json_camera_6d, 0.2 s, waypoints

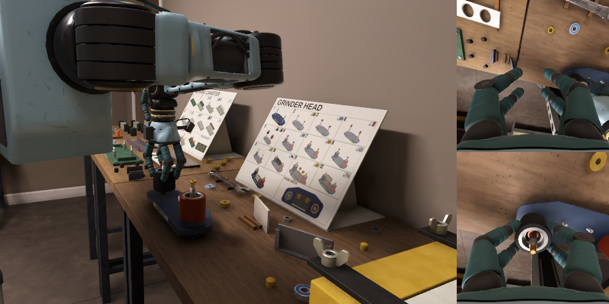R -163 53 903, -3 98 22, 68 18 -71, 35, tips 20 -25 130, 19 26 131, -19 27 130, -19 -26 130. L -209 -104 1050, -3 98 21, 68 18 -72, 31, tips 19 23 131, 19 -24 131, -19 -23 131, -19 22 131. Base. Camera 334, 3 -98 -21
{"right": {"position": [-0.163, 0.053, 0.903], "rotation": [0.732, -0.128, 0.669, 0.680, 0.176, -0.711], "gripper": 0.035, "thumb": [0.020, -0.025, 0.130], "index": [0.019, 0.026, 0.131], "middle": [-0.019, 0.027, 0.130], "ring": [-0.019, -0.026, 0.130]}, "left": {"position": [-0.209, -0.104, 1.050], "rotation": [0.737, -0.127, 0.664, 0.676, 0.175, -0.716], "gripper": 0.031, "thumb": [0.019, 0.023, 0.131], "index": [0.019, -0.024, 0.131], "middle": [-0.019, -0.023, 0.131], "ring": [-0.019, 0.022, 0.131]}, "base": [0.000, 0.000, 0.000]}

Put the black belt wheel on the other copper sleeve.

{"right": {"position": [-0.163, 0.065, 0.905], "rotation": [0.732, -0.127, 0.669, 0.680, 0.176, -0.711], "gripper": 0.020, "thumb": [0.018, 0.006, 0.116], "index": [0.021, -0.023, 0.099], "middle": [-0.017, -0.023, 0.097], "ring": [-0.017, 0.022, 0.099]}, "left": {"position": [-0.209, -0.104, 1.051], "rotation": [0.737, -0.126, 0.665, 0.676, 0.175, -0.716], "gripper": 0.031, "thumb": [0.019, 0.023, 0.131], "index": [0.019, -0.024, 0.131], "middle": [-0.019, -0.023, 0.131], "ring": [-0.019, 0.022, 0.131]}, "base": [0.000, 0.000, 0.000]}
